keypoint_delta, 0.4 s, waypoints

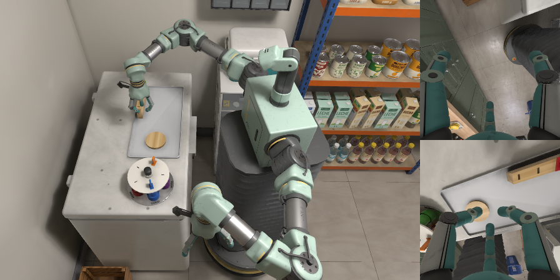R -279 1113 1037, 0 100 0, 74 0 68, 32, tips 0 -24 147, 21 12 147, -20 12 146. L 17 986 382, 0 100 0, -21 0 98, 142, tips 0 82 147, 71 -41 147, -71 -41 147. Base. Camera 1275, 3 79 61, 100 -3 0

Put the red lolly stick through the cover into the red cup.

R465510669517501493487501506t500500500i500500500m500500500 L500500500 B500500500
